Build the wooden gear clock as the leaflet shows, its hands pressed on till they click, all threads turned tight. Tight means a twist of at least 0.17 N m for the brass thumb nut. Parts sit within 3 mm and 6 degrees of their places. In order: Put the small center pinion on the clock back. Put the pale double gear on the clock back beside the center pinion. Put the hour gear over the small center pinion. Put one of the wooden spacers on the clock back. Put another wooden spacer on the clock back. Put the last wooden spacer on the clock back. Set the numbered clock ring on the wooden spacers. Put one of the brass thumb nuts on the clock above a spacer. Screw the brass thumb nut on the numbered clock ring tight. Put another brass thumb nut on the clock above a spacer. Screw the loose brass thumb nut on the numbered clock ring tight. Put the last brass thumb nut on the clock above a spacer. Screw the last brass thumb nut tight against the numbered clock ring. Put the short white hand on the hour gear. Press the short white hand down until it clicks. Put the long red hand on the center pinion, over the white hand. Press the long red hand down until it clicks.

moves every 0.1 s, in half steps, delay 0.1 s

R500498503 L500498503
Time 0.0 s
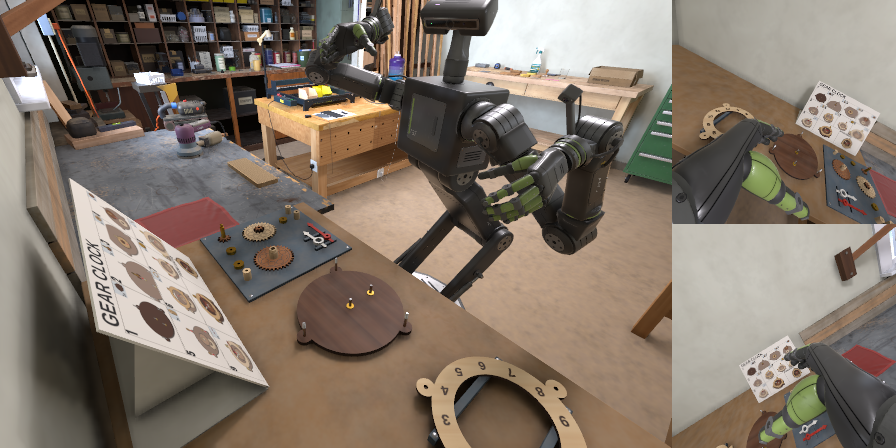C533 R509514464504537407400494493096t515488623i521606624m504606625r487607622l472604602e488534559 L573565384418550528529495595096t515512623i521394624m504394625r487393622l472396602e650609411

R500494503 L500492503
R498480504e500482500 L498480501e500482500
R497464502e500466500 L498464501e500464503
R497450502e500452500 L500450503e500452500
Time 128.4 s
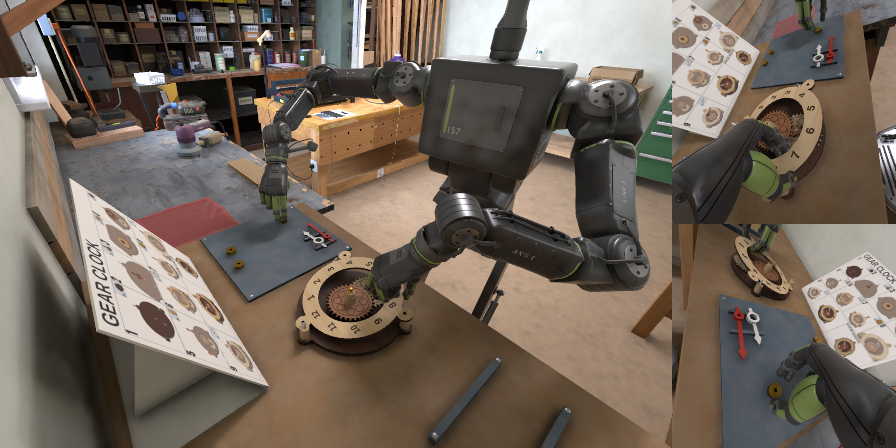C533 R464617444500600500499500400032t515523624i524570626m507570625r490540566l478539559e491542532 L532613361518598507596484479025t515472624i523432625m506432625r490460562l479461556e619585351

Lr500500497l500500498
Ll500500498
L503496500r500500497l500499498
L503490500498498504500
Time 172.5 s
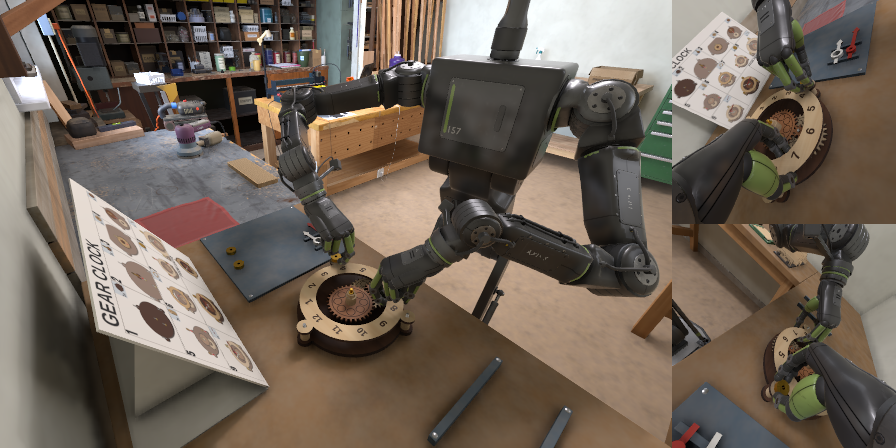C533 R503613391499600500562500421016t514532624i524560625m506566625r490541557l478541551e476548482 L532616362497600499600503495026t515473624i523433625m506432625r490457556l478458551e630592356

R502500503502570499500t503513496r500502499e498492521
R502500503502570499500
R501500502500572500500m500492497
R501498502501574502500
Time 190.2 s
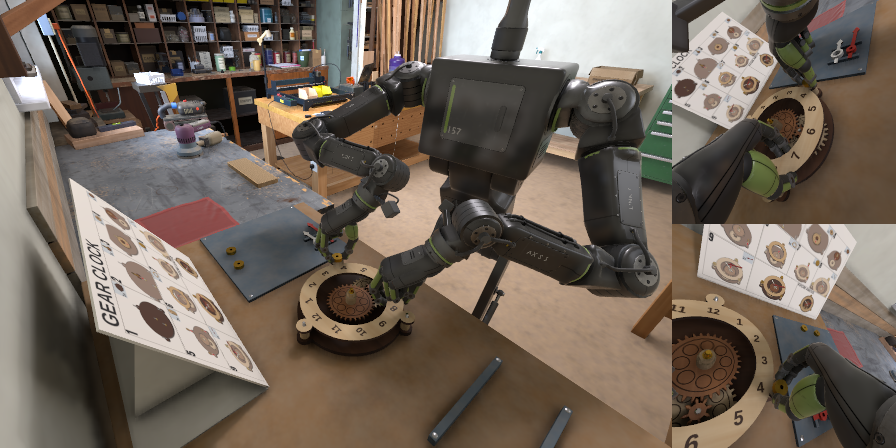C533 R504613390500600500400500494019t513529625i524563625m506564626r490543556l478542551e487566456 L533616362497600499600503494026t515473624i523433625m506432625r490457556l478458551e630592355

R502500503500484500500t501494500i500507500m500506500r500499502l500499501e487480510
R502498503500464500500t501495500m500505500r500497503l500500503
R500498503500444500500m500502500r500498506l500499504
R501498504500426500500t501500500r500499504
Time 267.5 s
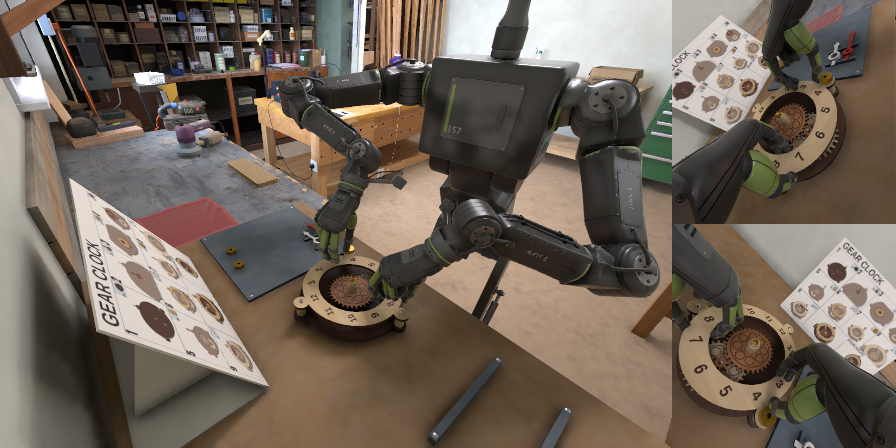C533 R505611391500600498438498421031t516524624i524569626m506570625r490540566l479539559e477543473 L532616363497600500600503493028t515473625i524433625m507428626r490457556l478458551e630591356

Rt483474498
hold
R504516519506488501500t483475498
R504516519506468501500e497494522
R503516520504448499500e494484539
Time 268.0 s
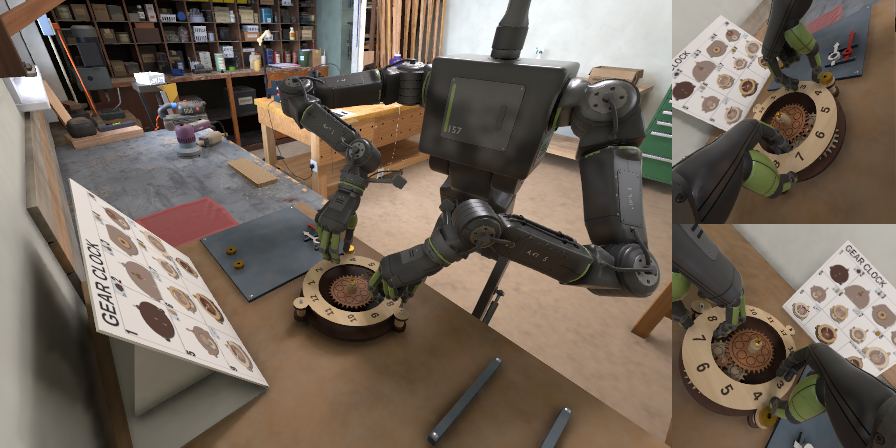C533 R505611390500600498446499416030t516525624i524570626m506570625r490540566l479539559e476542474 L532616363497600500600503493028t515473625i524433625m507428626r490457556l478458551e630592356

R501516522503428500500t483474497e494476546
R498516521504418502500
R495516521504420502500t482473498
R499500506499426498500t503502501e502442493 Lt506485496m499516494
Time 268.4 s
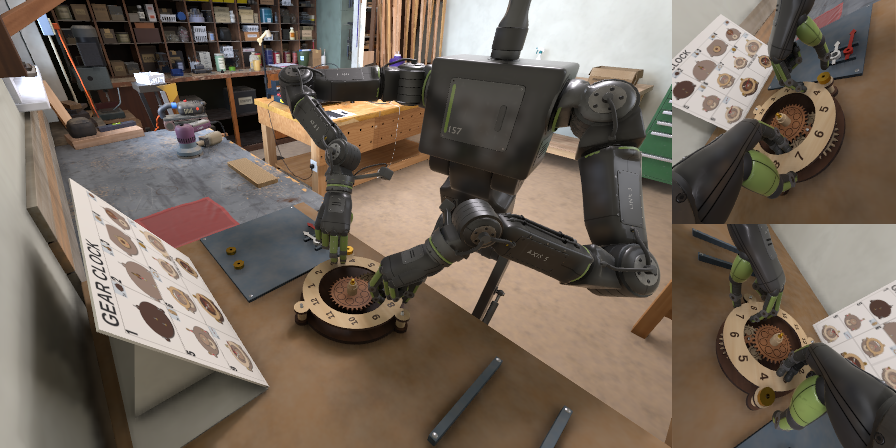C533 R505613394500600501497501400052t500502622i524570626m506570625r490540566l479539559e475536482 L533616362498600499600502493028t515473625i524433625m506428626r490457556l478458551e630591355

R500496500497438500500t513518502
R499496496497450500500t513519502e502472486
R503498498498466501500t508512500
Rt503506500
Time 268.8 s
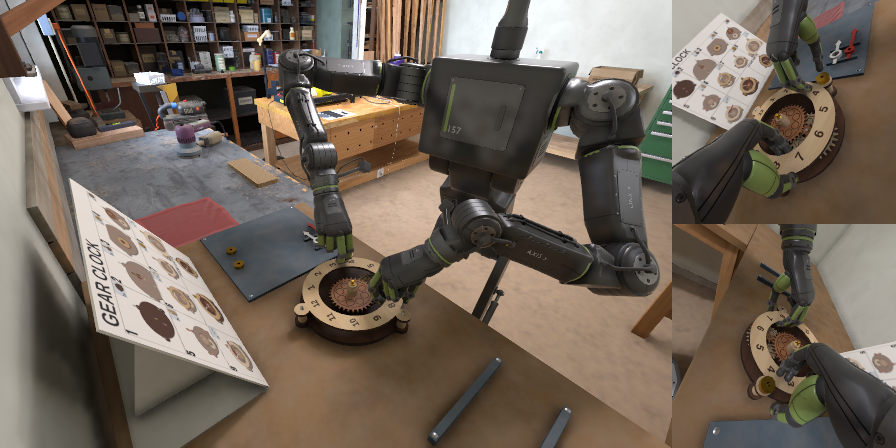C533 R504613393500600500533500406034t514521625i524570626m506570625r490540566l479539559e476528479 L532616362498600500600502494028t516474625i524434625m506429625r490457556l478458551e630591356

R504498502500496500500
Lt505483495i499505498m499513495
hold
hold
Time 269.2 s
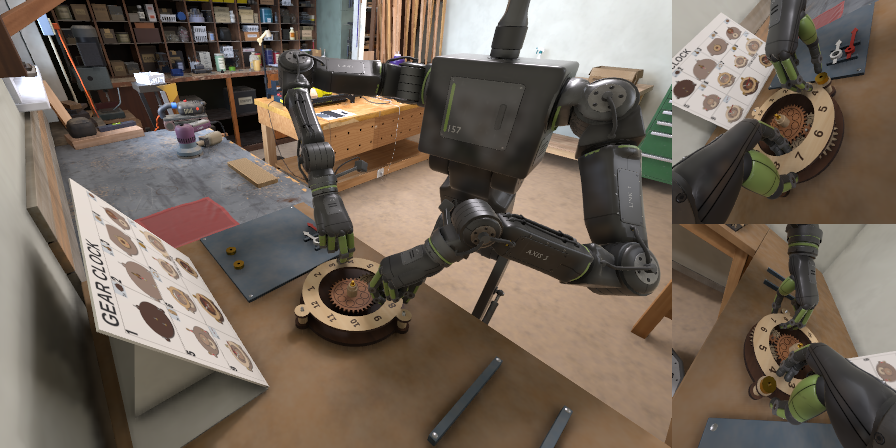C533 R504613393500600500535500406031t515524625i524570626m506570625r490540566l479539559e476529479 L533616362498600499600502494027t516474625i524434625m506430625r490457556l478458551e630591356

hold
hold
hold
hold
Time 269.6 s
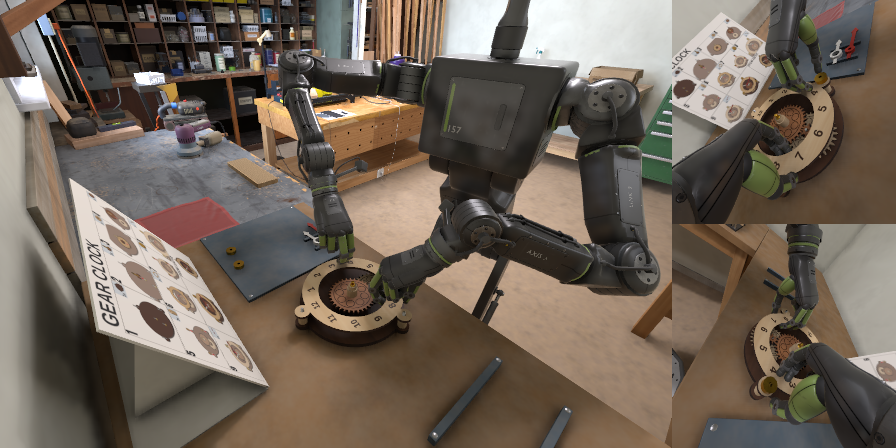C533 R504613393500600500535500406031t515524625i524570626m506570625r490540566l479539559e476529479 L533616362498600499600502494027t516474624i524434625m506430625r490457556l478458551e630591356

hold
Rt500499500i500502500m500502500
hold
R503490500t501500500i499500500m500499500
R504476502t500501500i500499500
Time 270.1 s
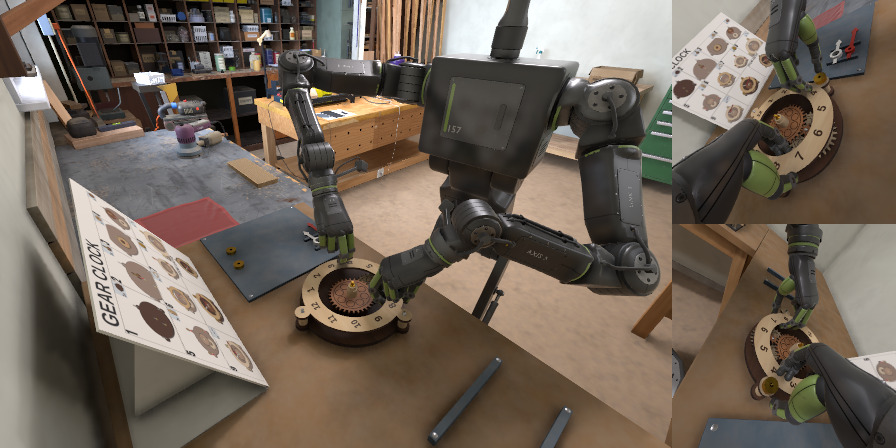C533 R504613393500600500535500406033t515523625i524571626m506571625r490540566l479539559e476528479 L533616362498600499600502494027t516474624i524434625m506430625r490457556l478458551e630591356

R506472505t500501500m500499500
R514480512 Lt503483496
R519490516e500506513
R522496516e497514517
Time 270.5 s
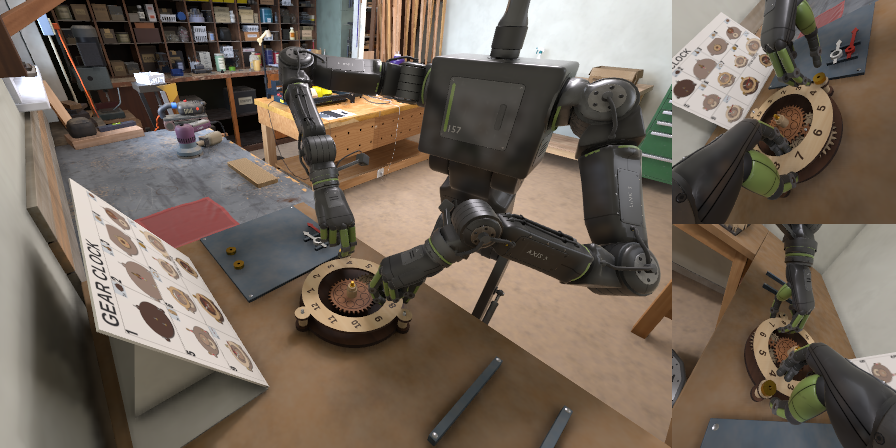C533 R506609395500600500535500406031t515524625i524570626m506570625r490540566l479539559e476527482 L533616362498600499600502494027t516474624i524434625m506430625r490457556l478458551e630591356

R517500513
hold
hold
hold
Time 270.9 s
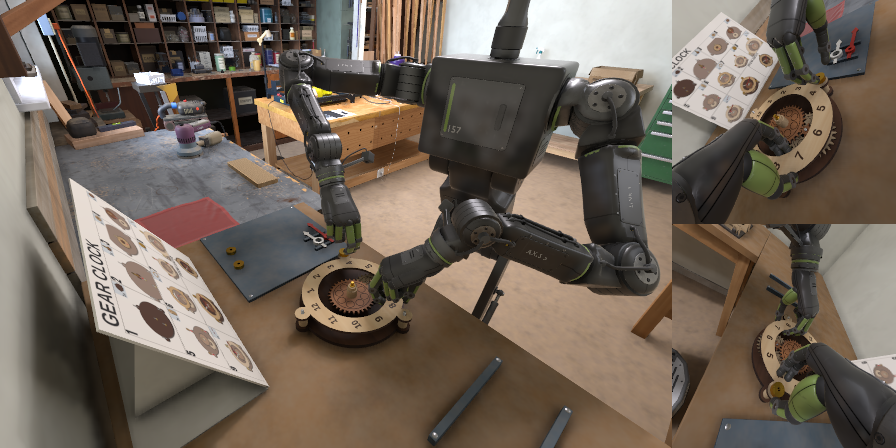C533 R508609397500600500535500406031t515524625i524570626m506570625r490540566l479539559e476529483 L533616362498600499600502494027t516474625i524434625m506430625r490457556l478458551e630591356

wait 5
R502502499 Lt502483495
R499508498
R499512498
R499512498
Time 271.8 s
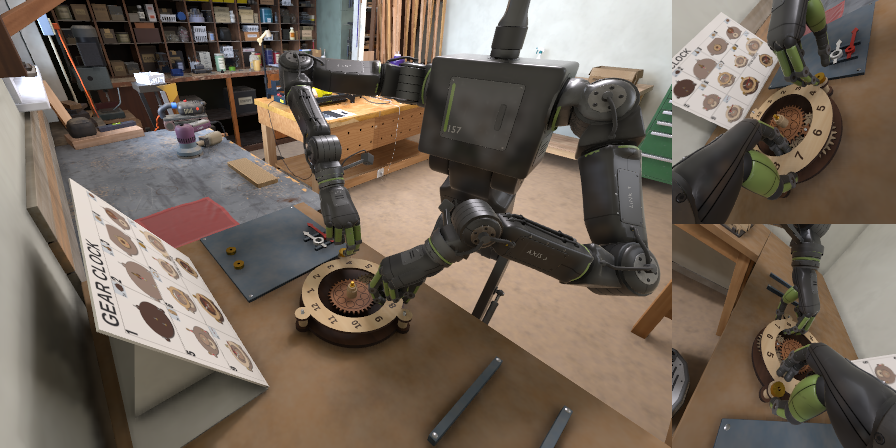C533 R508611396500600500535500406031t515524625i524570626m506570625r490540566l479539559e475530483 L533616362498600499600502494027t516474624i524434625m506430625r490457556l478458551e630591356

R499512498
R499510498
hold
R503500500
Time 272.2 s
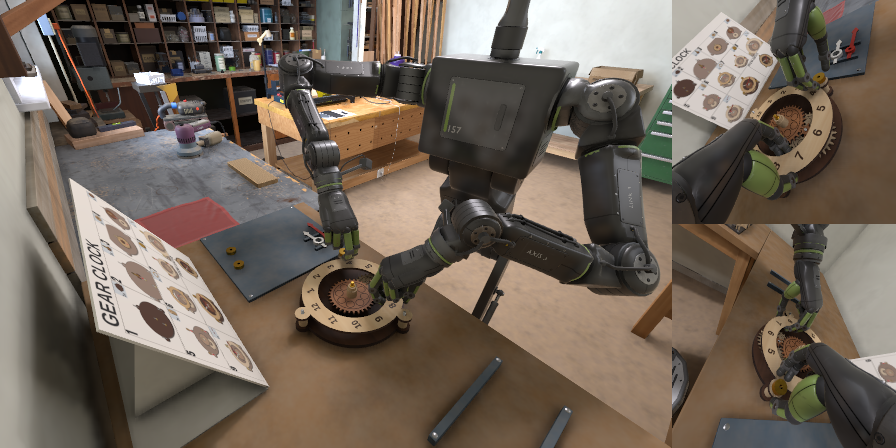C533 R507613396500600500535500406031t515524625i524570626m506570625r490540566l479539559e475531482 L533616362498600499600502494027t516474624i524434625m506430625r490457556l478458551e630591356

Rt500505500i500494500m500495500
hold
Rt500505500i500494500m500495500
Rt500505500i500494500m500495500
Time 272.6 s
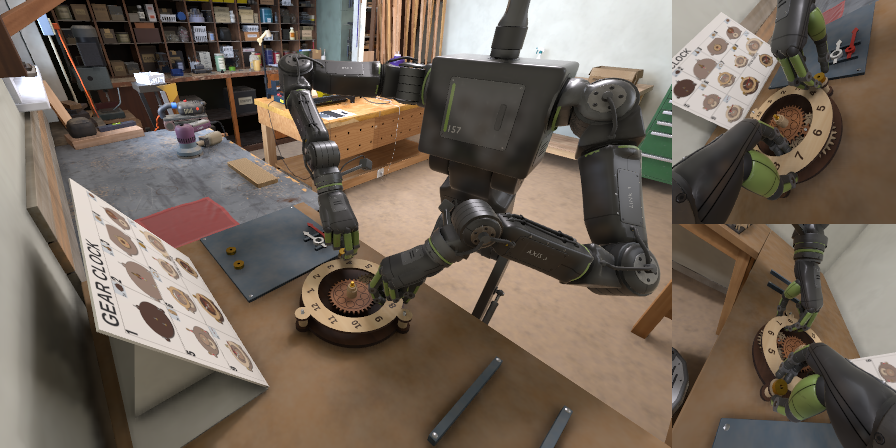C533 R507613396500600500535500406021t515529625i524564626m506566625r490540566l479539559e475531482 L533616362498600499600502494027t516474624i524434625m506430625r490457556l478458551e630591356

Rt500504500i500494500m501500500
Rt500504499i499497499m500498499
Rt501513495i498494497m499494497r500500498l500500498
Rt502517494i498492497m499491497r500500497 Lt501483496i500505499
Rr500500497l501500497
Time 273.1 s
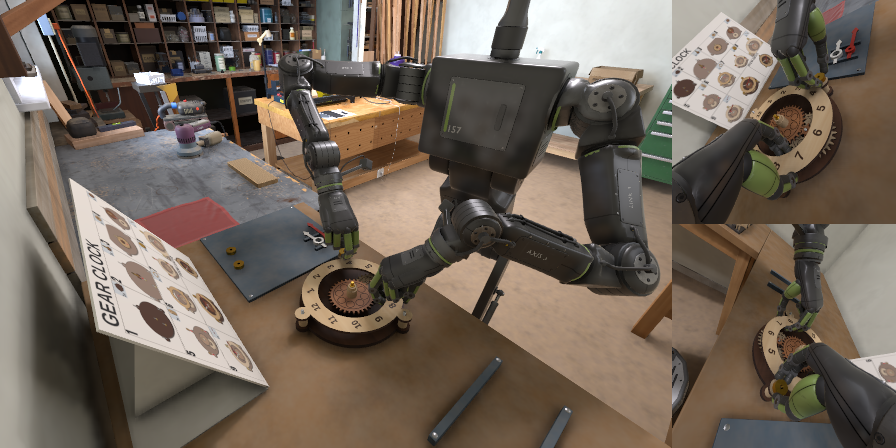C533 R507613396500600500535500406018t515531624i524562625m506564625r490540565l479539558e475531482 L533616362498600499600502494027t516474624i524434625m506430625r490457556l478458551e630591356

R500498500500504500500i499491497r500500497
R502498499500508500500r500500497l501501498
R503498500500508500500r500500497l500500498
hold
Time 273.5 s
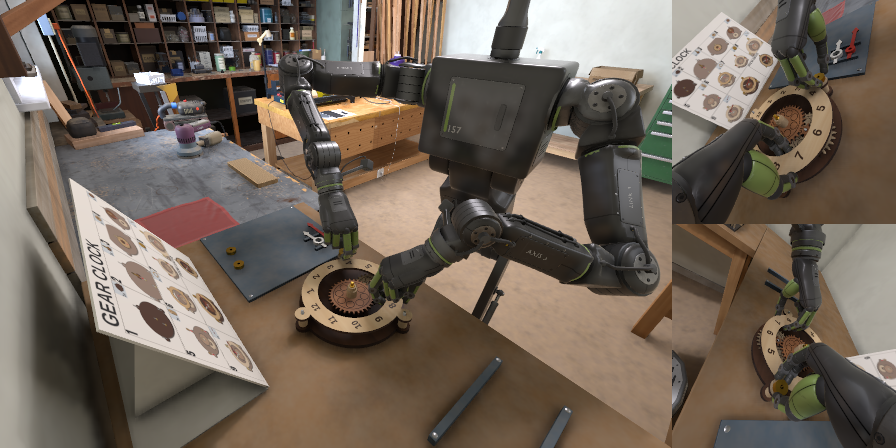C533 R507613396501600500531500405017t515531624i524561625m506564625r490540561l479540555e475531482 L532616362498600499600502494027t516474624i524434625m506430625r490457556l478458551e630591356

Rt501516495r500501497l500500498
hold
hold
R501498502500506500500m500491497r500501498l500501498
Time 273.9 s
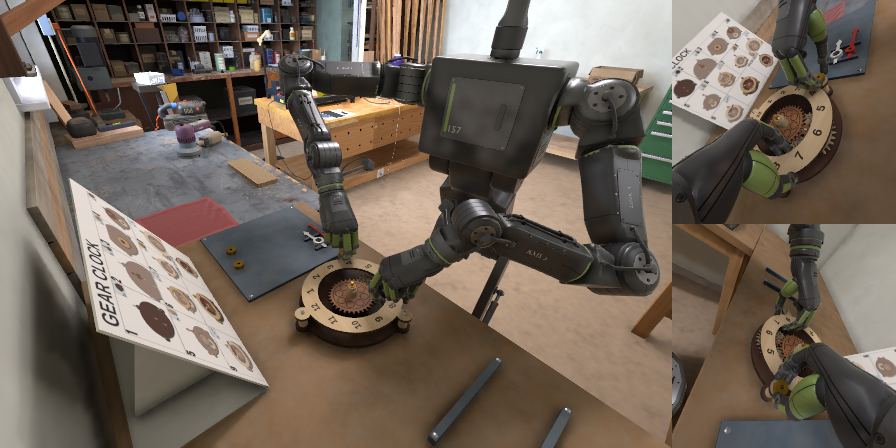C533 R507613396501600500531500405017t515531624i524561625m506564625r490541558l479540553e475531482 L532616362498600499600502494027t516474624i524434625m506430625r490457556l478458551e630591356

R501498502500514500500
R501498502501518502500
R501498502501520502500m500491496r499501499l500501499
R503498500500520500500t503517495m499490496
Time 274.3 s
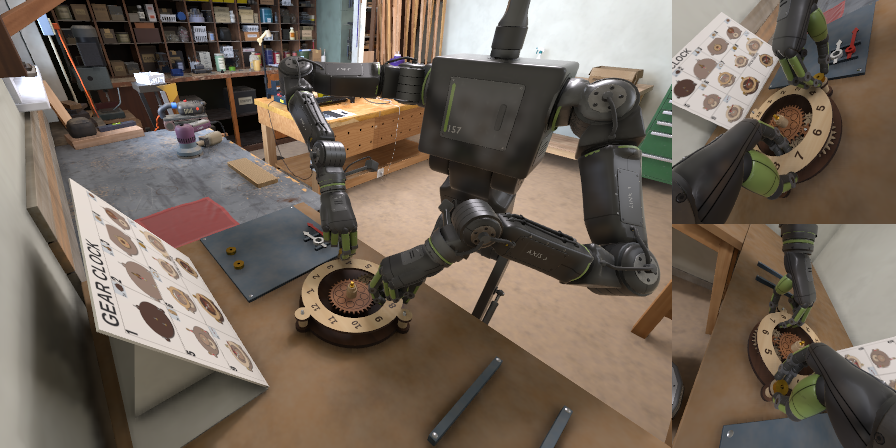C533 R507613396500600500521500402017t514531624i524561625m506565626r490542557l478541551e475532483 L532616362498600499600502494027t516474624i524434625m506430625r490457556l478458551e630591356

R501498502500518500500t504519494i498491497m499488495r500501499
R501498502500518500500t505521493i498491497m499487495
R501498502500520500500t505522492i498490497m500486494r500501500e499508498
R501498502500520500500
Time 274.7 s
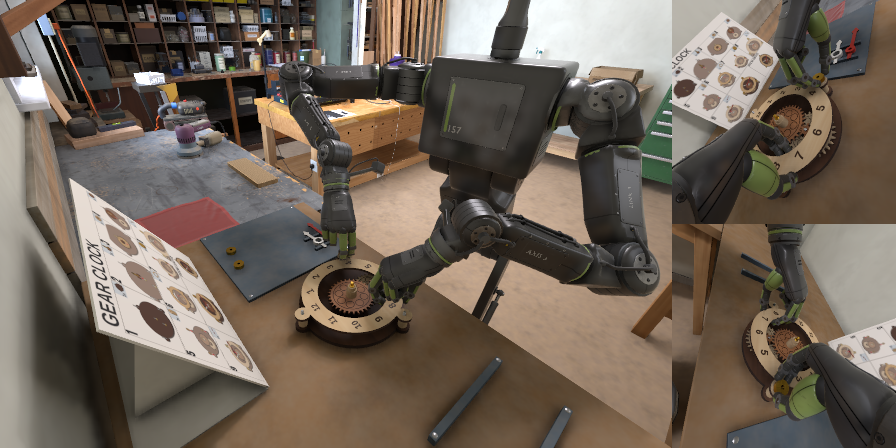C533 R508613396501600500505500400016t514532624i524560625m506565625r490543556l478541551e475536484 L532616362498600499600502494027t516474624i524434625m506430625r490457556l478458551e630591356

R501498502501518502500
R501498502501514502500
R501498502500508500500
R501498502500506500500
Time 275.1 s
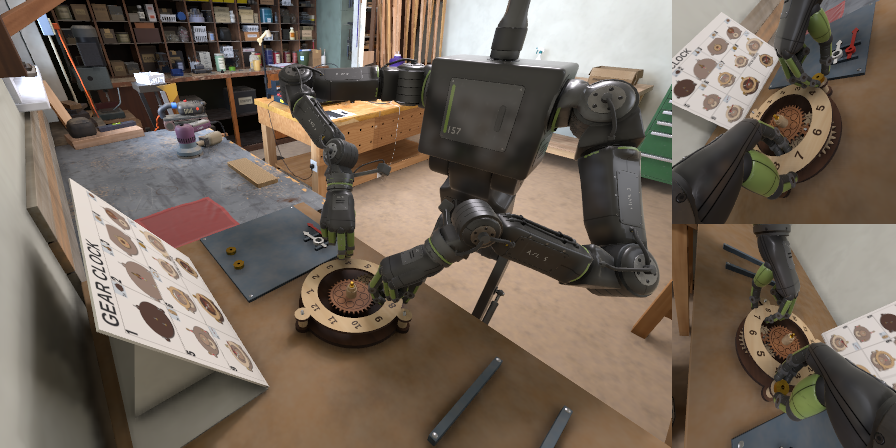C533 R508613396500600500496500400015t513532624i525559625m507565625r490543556l478541551e475537484 L532616362497600500600502494027t516474624i524433625m506430625r490457556l478458551e630592355

R501498502500506500500
R501498502501508502500t507522492
R501498502501508502500
R501498502500506500500
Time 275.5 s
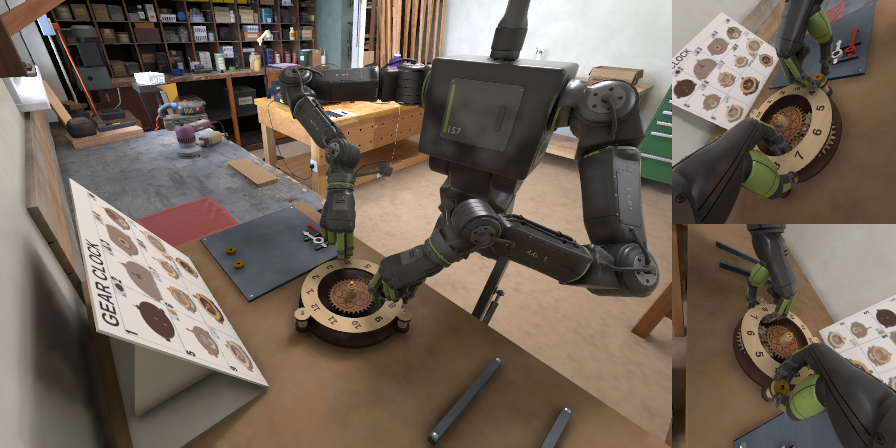C533 R508613396500600500491500400015t512532624i525559625m507566626r490543556l478541551e475538484 L532616362497600500600502494027t516474624i524433625m506430625r490457556l478458551e630592356

R501498502500506500500t509522492m498484493
R501498502500506500500
R501498502500506500500
R500498500501508502500t507522492i497490497m500484493
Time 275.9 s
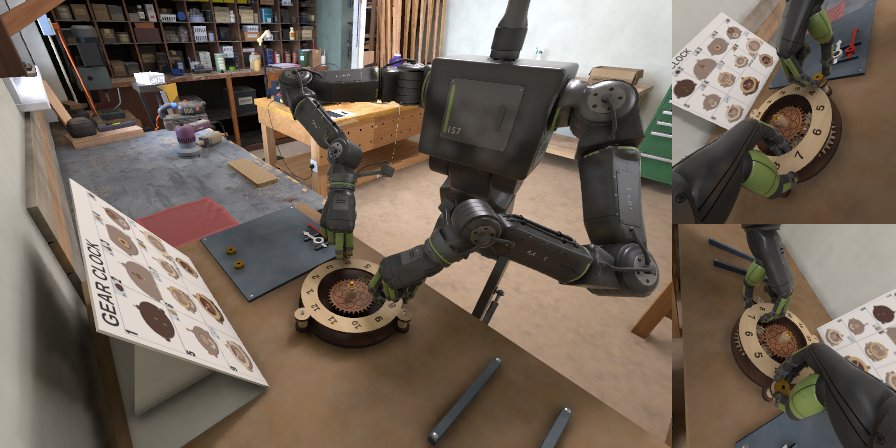C533 R508613396501600499487500401012t519535623i524558625m505565625r490543556l478541551e475539483 L532616362497600500600503494027t516473624i524433625m506430625r490457556l478458551e630592356

R501498502501508502500t500519493m500483493
R500498503500512500500
R501498504500516500500t493512496m500481492
R499500506503518500500t494511496i499492497m501486495
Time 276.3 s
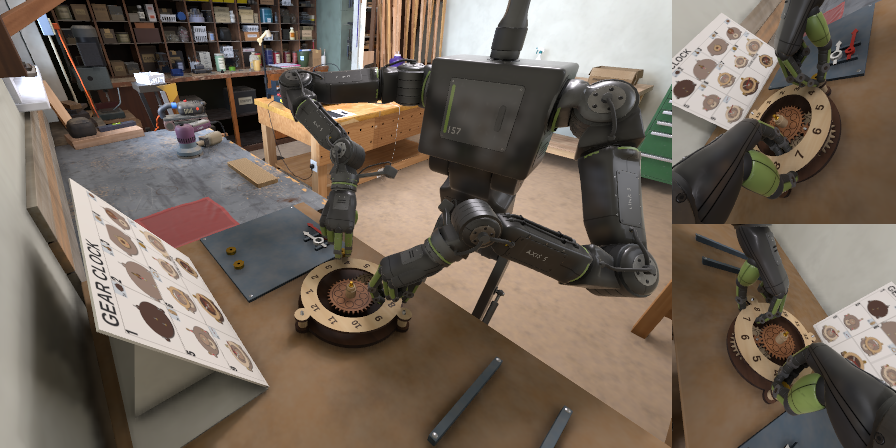C533 R508613395501600499478499402000t524544620i523555624m505564625r490543556l478541551e475541483 L532616362497600500600503494027t517473624i524433625m506429625r490457556l478458551e630592356

R499500506503520500500 Lt499485496
R499502506501520502500
R501502504501518502500t495512495i498492497m499484494
R501502504501518502500
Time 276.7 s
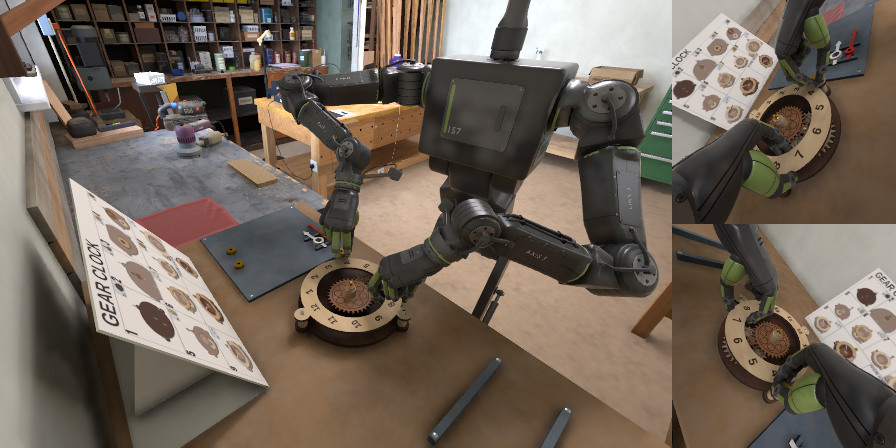C533 R508613395501600499467499406000t523544621i524555624m506565626r490543556l478541551e476542481 L532616362497600500600503494027t516473624i524433625m506429625r490457556l478458551e629592356

R501502504501520502500
R500502507503520500500i498491497
R500502507503518500500e500500487
R500502507503514500500t495513495m500483493
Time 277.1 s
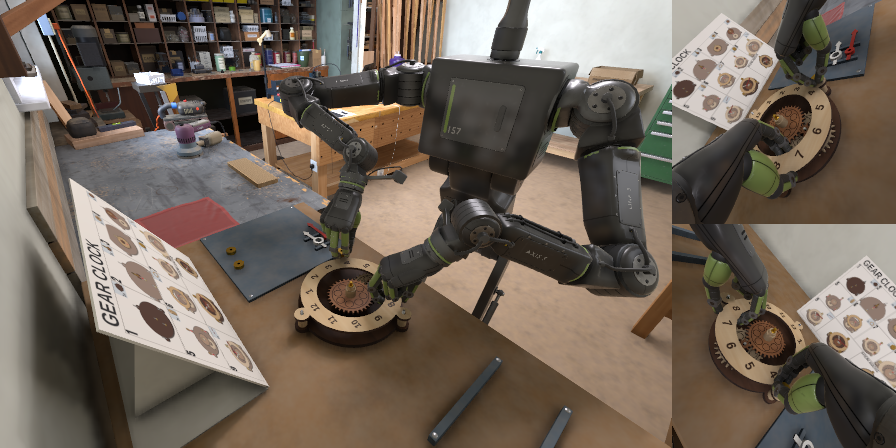C533 R508612395501600499453499412000t522545621i523554625m505565627r490543556l478541551e476544478 L532616363497600500600503494027t516473624i525433625m506429625r490457556l478458551e629592356

R499502508503510500500t496513494
R499504508501508502500t496514494i499491496
R498504507501508502500
R499504506503506500500
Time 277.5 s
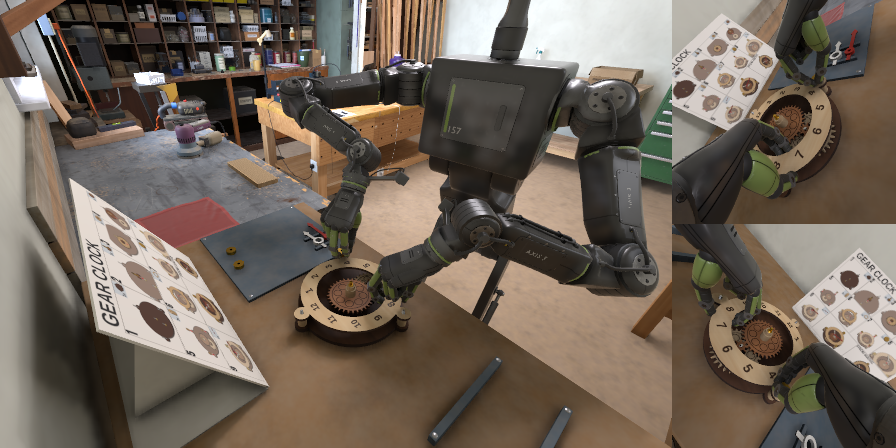C533 R508612395500600499448499414000t522544621i523554625m507564627r490543556l478541551e476544477 L532616363497600500600503494027t516473624i525433625m506429625r490457556l478458551e630592356

R499504506503506500500i498491496m499483492
R499504508503508500500
R499504508503508500500
R500504507501506502500
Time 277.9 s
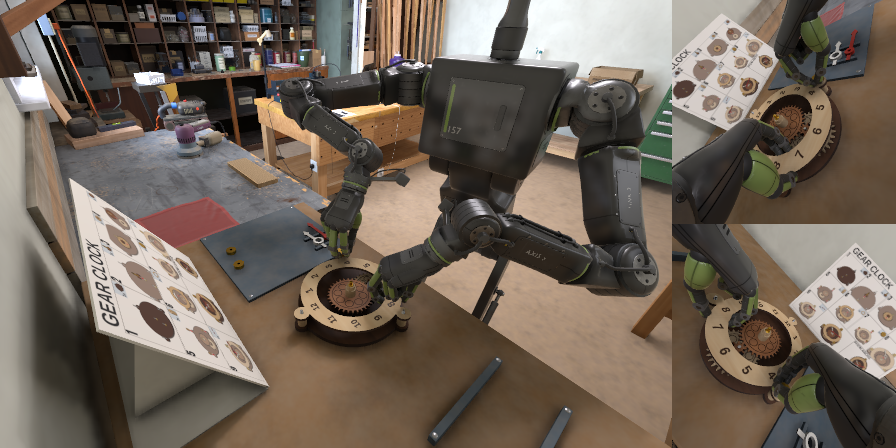C533 R508612395501600499444500417000t522544622i524554624m507564627r490543556l478541551e476544475 L532616363497600500600503494027t516473624i525433625m506429625r490457556l478458551e629592356

R499504508501506502500
R499504508503508500500
R499504508503508500500
hold
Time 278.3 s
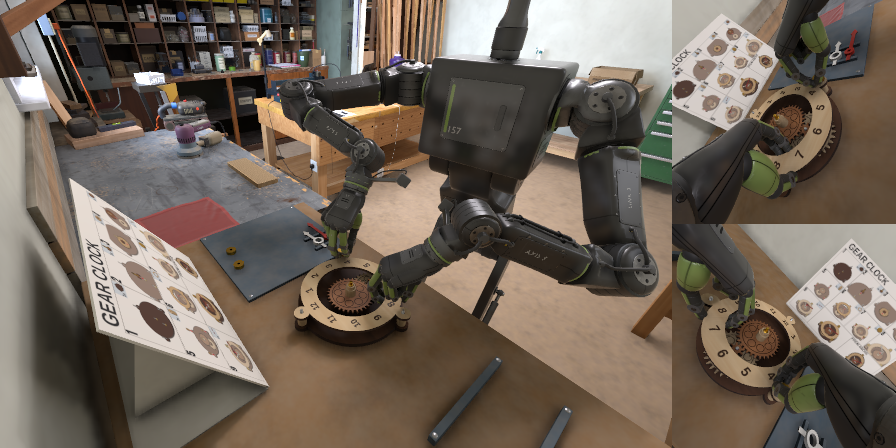C533 R508612395501600499440499420000t522545621i524554624m507563627r490543556l478541551e477545474 L532616363497600500600503494027t516473624i525433625m506429625r490457556l478458551e630592356

hold
R501498502500500500500
hold
hold
Rt495512495i498491497m499489496
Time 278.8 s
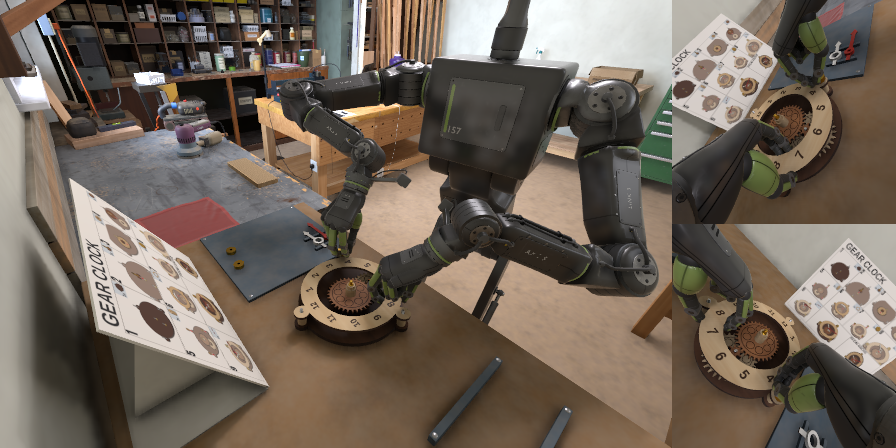C533 R508612394501600498440499420000t522545621i524554625m507558624r490543556l478541551e477545474 L532616363497600500600503494027t516473624i525433625m506429625r490457556l478458551e630592356

Rt495506497i498494498m499493498l500500501
Rt494504498i499495498m499495498r500499501
Rt494497500i499501499m500501499r500498503
Rt493486502i501510500m500509501r500497505l501498505
Rt493480503i500514501m500513502r500499505l501498507
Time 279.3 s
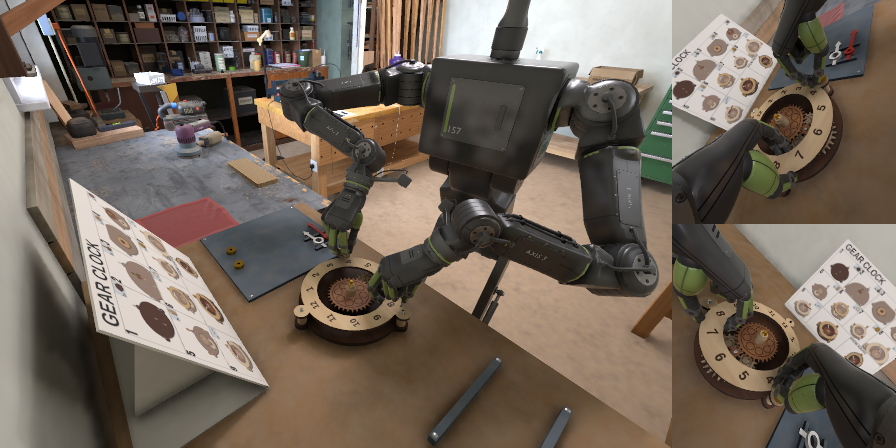C533 R508612394501600497440499420000t522544621i523556625m506558623r490541558l478541552e477545474 L532616363497600500600503494027t515473624i525433625m506429625r490457556l478458551e630592356

Rt492479503i500512501m500511502l501499504
Rt491481502r500500502l500500502
Rt494489501i500502500m500501500r500500502l500500502
Rt499499500r500500502
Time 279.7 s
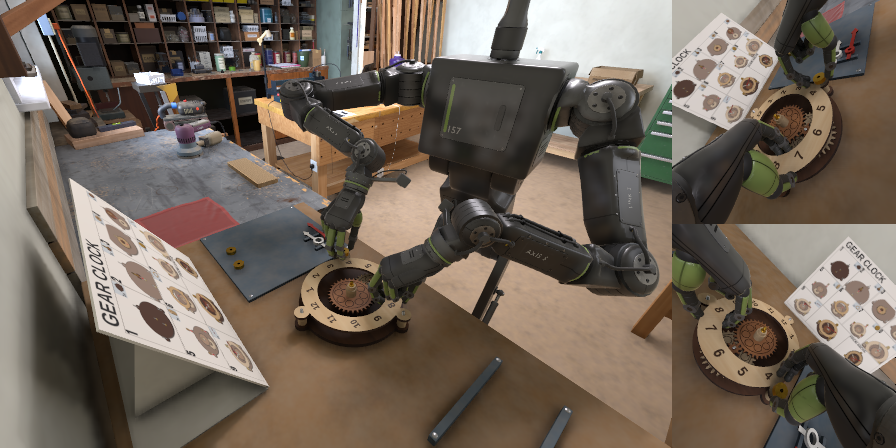C533 R508612395501600498440499420034t514521624i523569625m506570626r490541563l478540558e477545475 L532616362497600499600503494027t515473624i524433625m506429625r490457556l478458551e630591356

Rt502504500r500500502
Rr500500502
hold
hold
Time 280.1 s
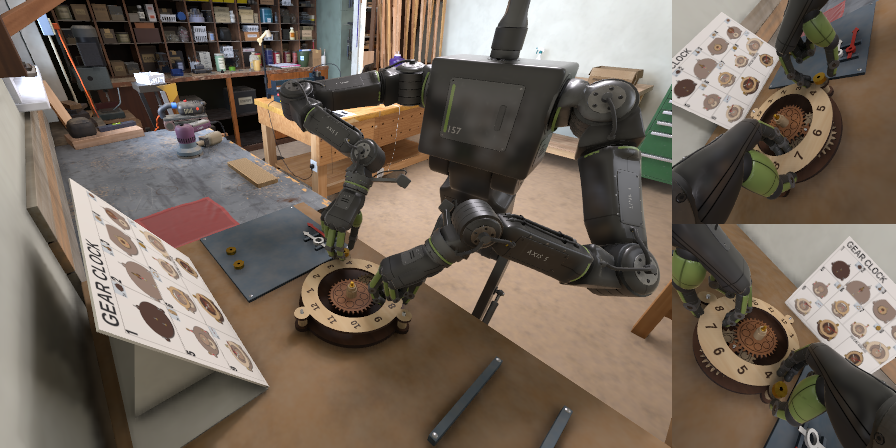C533 R508612395501600499440499420032t515523624i524570625m506570625r490541565l478539559e477545474 L533616362497600499600502494027t514473624i524433625m506429625r490457556l478458551e630591356

hold
hold
R501500504503486500500t500499500i500502500m500502500 Lt503484496i498506499m500513495
R499502506503470500500
